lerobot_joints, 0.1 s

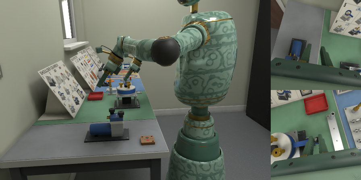R joints 66 41 -80 122 61 -91 -88, 483 -113 953, 56 17 -81, 28 -96 0, 15. L joints 70 73 -68 128 79 -94 -82, 477 347 1038, 56 13 -82, 24 -97 0, 28. Torso joints 360. Base. Camera 115 1210 1268, 21 -94 -28, -98 -21 -3
{"right_j1.pos": 66.4, "right_j2.pos": 40.9, "right_j3.pos": -80.0, "right_j4.pos": 121.7, "right_j5.pos": 61.4, "right_j6.pos": -91.4, "right_j7.pos": -87.8, "right_grip.pos": 14, "left_j1.pos": 70.3, "left_j2.pos": 73.3, "left_j3.pos": -67.8, "left_j4.pos": 128.2, "left_j5.pos": 79.0, "left_j6.pos": -94.5, "left_j7.pos": -82.0, "left_grip.pos": 26, "t1.pos": 360.2, "forward.pos": 0.0, "left.pos": 0.0, "turn_left.pos": 0.0}

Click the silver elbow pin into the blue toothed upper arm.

{"right_j1.pos": 65.8, "right_j2.pos": 40.7, "right_j3.pos": -80.3, "right_j4.pos": 121.2, "right_j5.pos": 60.3, "right_j6.pos": -90.7, "right_j7.pos": -88.1, "right_grip.pos": 0, "left_j1.pos": 70.3, "left_j2.pos": 73.3, "left_j3.pos": -67.8, "left_j4.pos": 128.2, "left_j5.pos": 78.9, "left_j6.pos": -94.5, "left_j7.pos": -82.0, "left_grip.pos": 26, "t1.pos": 360.2, "forward.pos": 0.0, "left.pos": 0.0, "turn_left.pos": 0.0}
